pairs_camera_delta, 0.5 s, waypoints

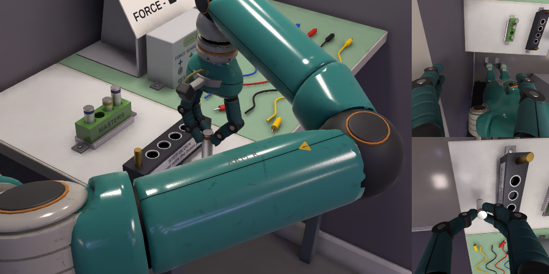R 5 -5 889, -7 78 62, -83 -39 40, 8, tips 0 -13 145, 12 11 146, -12 13 146. L -380 -309 822, -3 81 59, 83 34 -43, 126, tips 0 75 145, 12 -74 147, -12 -74 147. Camera 612, 3 -81 -59

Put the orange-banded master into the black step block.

R: position x=-49 y=-60 z=+18 rotation rx=-0.4 ry=+0.2 rz=+0.8 grip=-8 thumb thumb_x=+0 thumb_y=+13 thumb_z=-6 index index_x=+0 index_y=-10 index_z=-4 middle middle_x=+0 middle_y=-11 middle_z=-4 | L: position x=+0 y=+0 z=+0
